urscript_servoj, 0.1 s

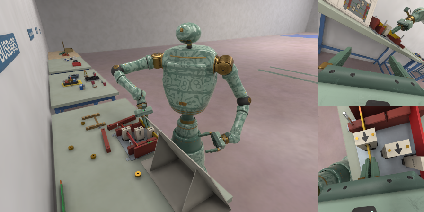R joints 83 52 -109 119 -134 51 8, 418 -152 920, 25 37 -89, 83 -56 0, 5. L joints -18 31 -11 87 -55 59 -124, 326 205 826, 58 -81 -7, -76 -57 32, 110. Torso joints 389. Base. Camera 1265 348 1532, -81 -39 -43, -43 90 -2
servoj([1.4456, 0.9149, -1.8980, 2.0706, -2.3420, 0.8936, 0.1311]) # right
rq_move(244) # right
servoj([-0.3113, 0.5454, -0.1944, 1.5174, -0.9680, 1.0246, -2.1645]) # left
rq_move(0) # left
set_torso([0.389])
set_base([0.000, 0.000, 0.0000])

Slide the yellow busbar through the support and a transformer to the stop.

servoj([1.4387, 0.8977, -1.8935, 2.0563, -2.3468, 0.8877, 0.1399]) # right
rq_move(255) # right
servoj([-0.3079, 0.5461, -0.1947, 1.5126, -0.9675, 1.0282, -2.1643]) # left
set_base([0.000, 0.000, -0.0001])
